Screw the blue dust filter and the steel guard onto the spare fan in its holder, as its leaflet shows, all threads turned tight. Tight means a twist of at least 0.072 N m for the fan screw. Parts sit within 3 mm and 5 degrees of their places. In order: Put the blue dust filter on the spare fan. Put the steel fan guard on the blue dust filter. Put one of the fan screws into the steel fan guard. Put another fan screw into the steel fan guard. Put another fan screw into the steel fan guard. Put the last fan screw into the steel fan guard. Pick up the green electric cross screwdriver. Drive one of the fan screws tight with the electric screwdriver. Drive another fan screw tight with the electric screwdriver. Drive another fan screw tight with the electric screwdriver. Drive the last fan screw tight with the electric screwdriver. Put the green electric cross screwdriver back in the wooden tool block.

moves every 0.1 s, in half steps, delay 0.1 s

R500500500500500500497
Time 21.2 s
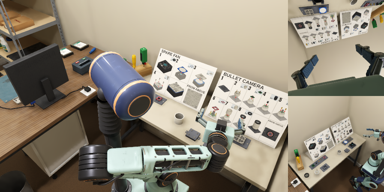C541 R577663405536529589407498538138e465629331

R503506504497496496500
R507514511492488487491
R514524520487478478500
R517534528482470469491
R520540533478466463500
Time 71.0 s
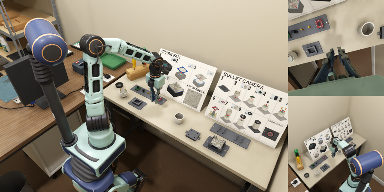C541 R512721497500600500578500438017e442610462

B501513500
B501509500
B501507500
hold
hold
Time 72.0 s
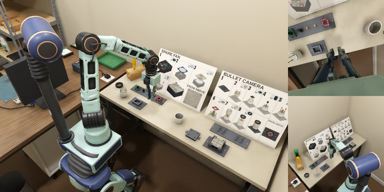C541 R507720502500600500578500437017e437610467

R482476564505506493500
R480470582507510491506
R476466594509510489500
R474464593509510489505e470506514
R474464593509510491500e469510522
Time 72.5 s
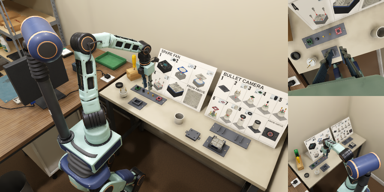C541 R501713522509599506573498432031e432610467

R474464595511510491505e468512526
R476464594511510489500
R476466592509510489505
R474466593509510489500
R474464593509510489505
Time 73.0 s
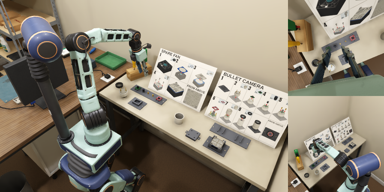C541 R494703548520597513565497424045e423614475

R474464593511510489500
R476464596511508489505
R476464594511508489500
R476464594509510489505e478542550
R476464594509510489500e481546554
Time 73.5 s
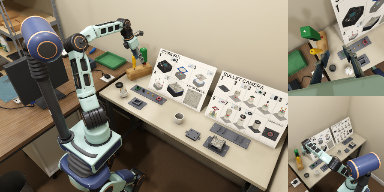C541 R487693574531593519558498418057e416622487

R476466592509510489504e489546553
R481470584511510489500e498546548
R484478577509508491500
R493494554507504495500
R502510529
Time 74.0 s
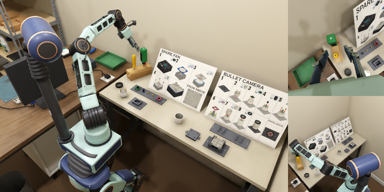C541 R481685597541588522550499413065e415636502

R503510510502500498500
R501504504
hold
hold
hold
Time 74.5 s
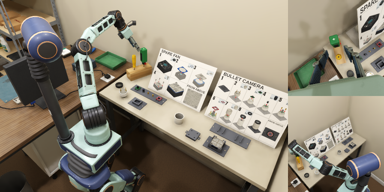C541 R482687600542588523549499413065e416639505

hold
hold
R508518503502498500500
R517536508
R523550513
R526556515500498500496
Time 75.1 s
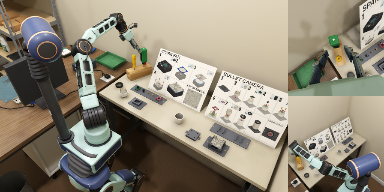C541 R484692601542587525550500413065e416639505

R528560516
R528558516502500500494
R526556517
R526552515
R519540510
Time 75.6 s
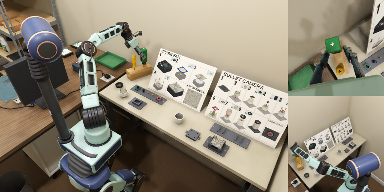C541 R492708605542587525550501414057e420645511

R511524507
R506510503
hold
R500500500
hold
R498500500500500500470
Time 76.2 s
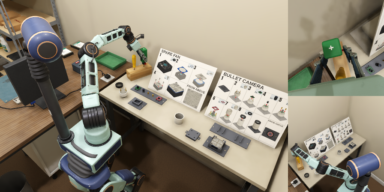C541 R494713607542587525551501414057e422648513

R500500500
hold
hold
hold
hold
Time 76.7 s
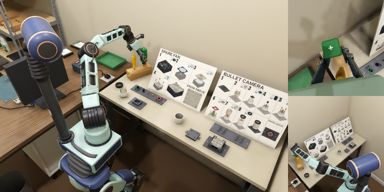C541 R494713607542587525551501414041e422648513

hold
hold
hold
hold
R500480500
R500458500e504494499
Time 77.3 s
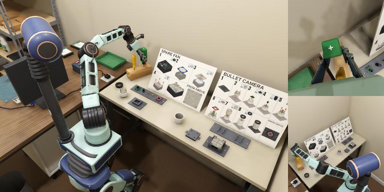C541 R494713607542587525551501414041e421648513

R500430498
R499416496
R500416482500502500500
R501428462500504500500
R499456429500508500500
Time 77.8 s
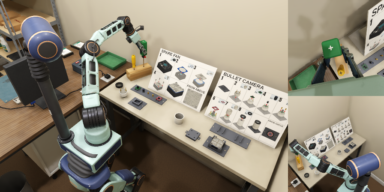C541 R494695605542587525550501413041e424644511

R498482405500512500500
R498492391500514500500e442448436
R502492389498516500500
R507494394498516500500
R517496395498518500500
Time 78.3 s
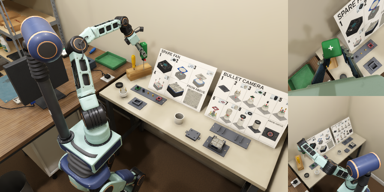C541 R494689583544587522542502409041e412629494

R527494399498518500500
R537496400498520500500
R548496403498520500500e497484473
R556496408498520500500
R560498409498520500500
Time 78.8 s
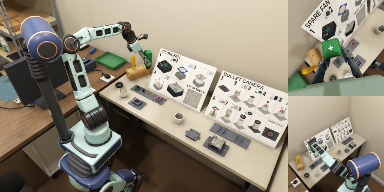C541 R503688552547587513525502403041e408621481

R562498411498520500500
R561498413500522500500
R562498411500522500500
R562496411500520500500
R562498411498520500500
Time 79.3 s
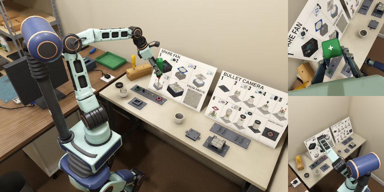C541 R520688528548588504506501400041e413617477

R562498411498520498500
R561498413500520498500
R559496415500520498500
R559496413498520500500e535502512
R562498411498520500500
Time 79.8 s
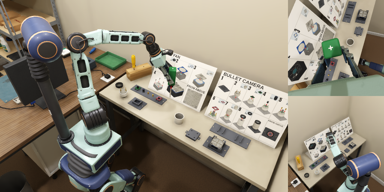C541 R537688504548588495487501401041e422615477

R561498413500520498500
R561496413500522498500
R561496413500520498500
R561498415500520498500
R559498413500520498500
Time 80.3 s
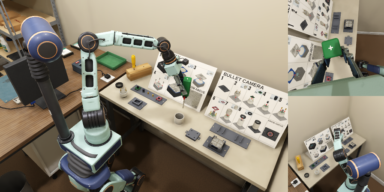C541 R555688479546588485467501405041e436615479

R559502413498520498500
R558506411498518498500
R555512414500518498500
R553516412498518498500
R553522412498518500500
